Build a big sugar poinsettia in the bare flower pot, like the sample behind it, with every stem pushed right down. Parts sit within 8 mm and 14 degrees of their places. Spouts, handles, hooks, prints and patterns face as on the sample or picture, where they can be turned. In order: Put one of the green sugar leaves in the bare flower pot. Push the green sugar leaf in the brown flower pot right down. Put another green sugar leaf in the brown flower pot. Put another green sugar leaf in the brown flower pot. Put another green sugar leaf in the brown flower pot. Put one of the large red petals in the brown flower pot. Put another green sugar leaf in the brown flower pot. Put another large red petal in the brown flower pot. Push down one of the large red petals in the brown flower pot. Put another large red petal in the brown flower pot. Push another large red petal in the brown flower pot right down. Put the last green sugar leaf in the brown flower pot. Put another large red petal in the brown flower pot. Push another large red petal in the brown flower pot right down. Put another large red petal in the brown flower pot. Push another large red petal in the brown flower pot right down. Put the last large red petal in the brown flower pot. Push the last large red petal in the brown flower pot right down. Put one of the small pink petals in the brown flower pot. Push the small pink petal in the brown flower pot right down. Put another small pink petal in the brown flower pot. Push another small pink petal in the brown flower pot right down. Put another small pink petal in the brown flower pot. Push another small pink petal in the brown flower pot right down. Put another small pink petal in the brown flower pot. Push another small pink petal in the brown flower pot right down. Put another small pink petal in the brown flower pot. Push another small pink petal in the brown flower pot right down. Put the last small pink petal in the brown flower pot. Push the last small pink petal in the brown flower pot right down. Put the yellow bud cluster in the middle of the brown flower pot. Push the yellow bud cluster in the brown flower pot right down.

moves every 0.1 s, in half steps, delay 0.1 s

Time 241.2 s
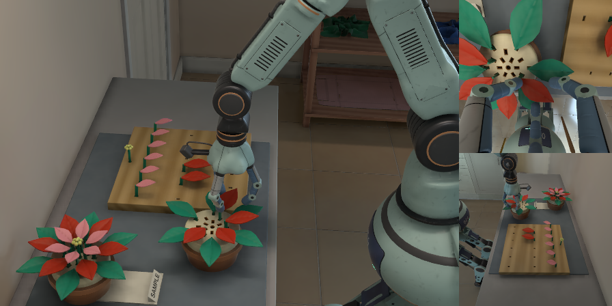C536 R506714506499600498553502585052t500467646i529517647m471517647e561584504

R503514503
hold
hold
hold
R501514503
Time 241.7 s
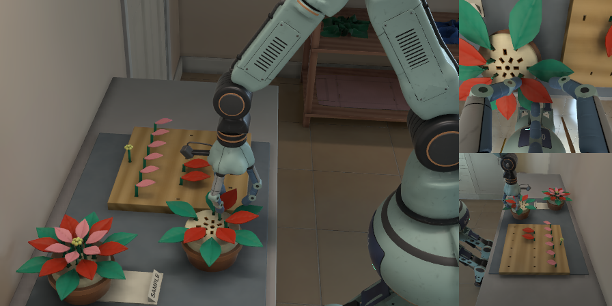C536 R506714507499600497553503585053t500465646i529517647m471517647e560584504

R502514505
R502516507
R502516507
Rt500500501
R499518502t500501501
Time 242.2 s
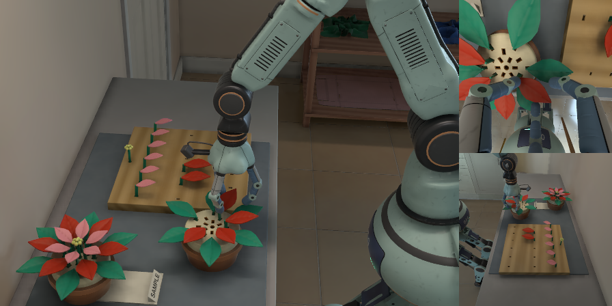C536 R506714507499600497552503585054t500463647i529517647m471517647e560584505

R501518503t500502501
R503518503t500502501
hold
Rt500503501
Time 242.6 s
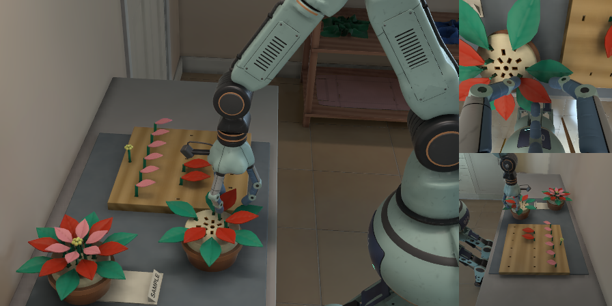C536 R506714507499600497552503585054t500463647i529517647m471517647e560584505

Rt500504501
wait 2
R503518503t500505500
hold
Rt500505500
R506516506t500505500
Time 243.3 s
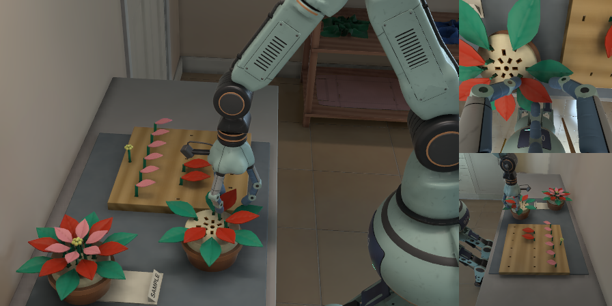C536 R506714507499600497553504585053t500465647i529517647m471517647e560584505

Rt500505500
R506516506t500506500
R506516506
hold
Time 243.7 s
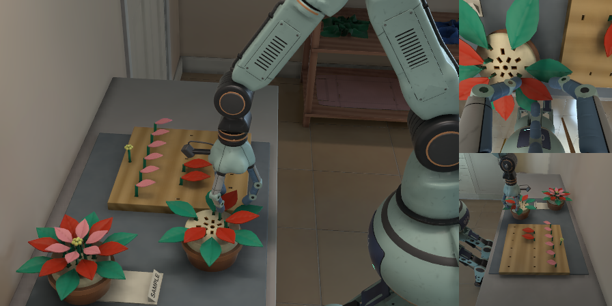C536 R506714508499600497553503585053t500465647i529517647m471517647e560584505

hold
hold
R502512501i499499500m501499499
R499508496t500505499
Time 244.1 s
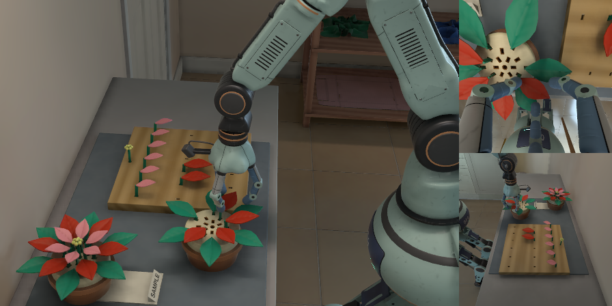C536 R507714508499600497553503585052t500466647i529517647m471517647e560584505

R498504495m501499500
R498500495
R497496497
R498492499
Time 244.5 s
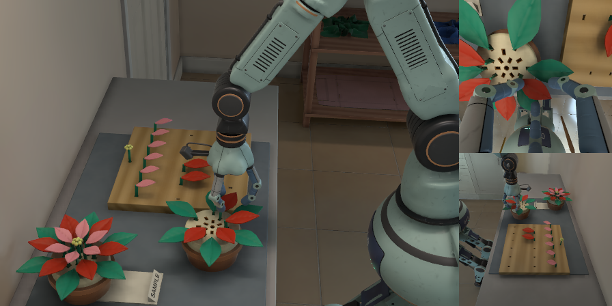C536 R506714507500600498553501585048t500470646i528516646m472516647e560584504

R499478502t500498500
R498466510500506500500
R488470538497524501500
R477484570497542503500t500499500
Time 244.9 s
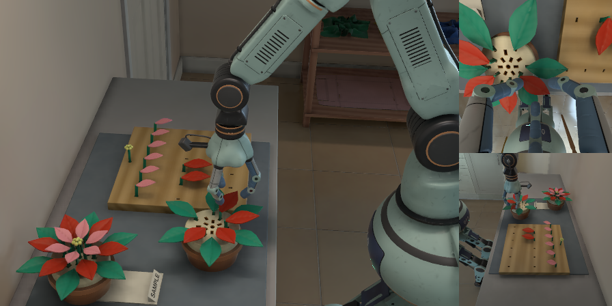C536 R505709509500600499556501583048t500469646i528516646m472516647e563582504

R469502591496552505500
R467516597495556507500
R467524597497558508500
R467530597498560506500
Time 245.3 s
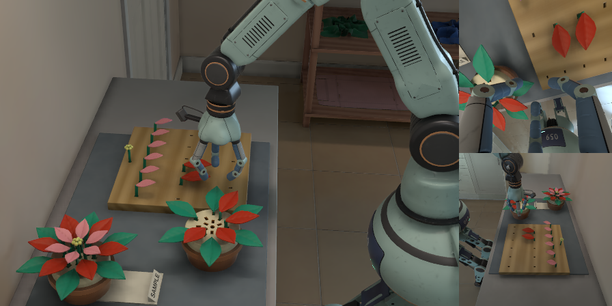C536 R498710528495600495584506555049t500468646i528516646m472516647e560585511

R468532595500558506500
R469530591502556507500
R473526580502548507500
R478524566502540507500
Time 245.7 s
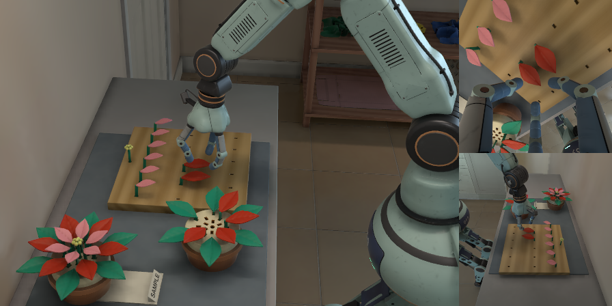C536 R491716548490599498598511515049t500468646i528516646m472516647e552592520

R485522548501530504500
R492518529501518503500
R495510513501508503500
hold
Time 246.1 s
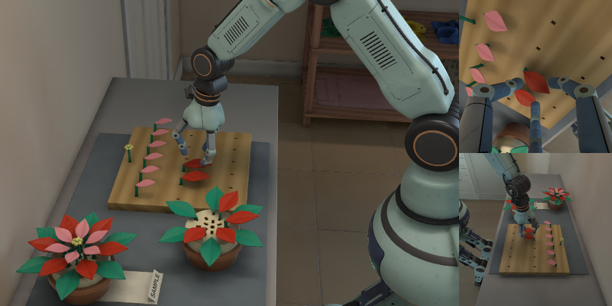C536 R487720557487599500599513496049t500468646i528516646m472516647e548596526

R500500500
hold
R500502500
R500510500501498498500
R500518500499494496500
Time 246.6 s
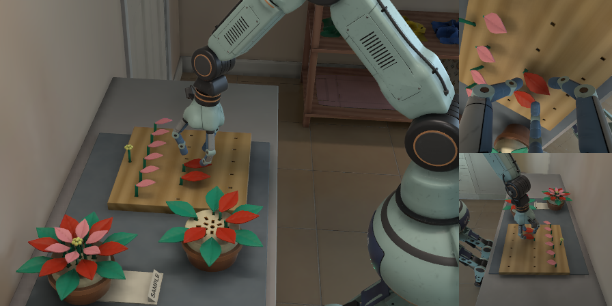C536 R487721557486599500599514495049t500468646i528516646m472516647e548597526

R500524500
R500526500501498498500
R498518499
R496512501
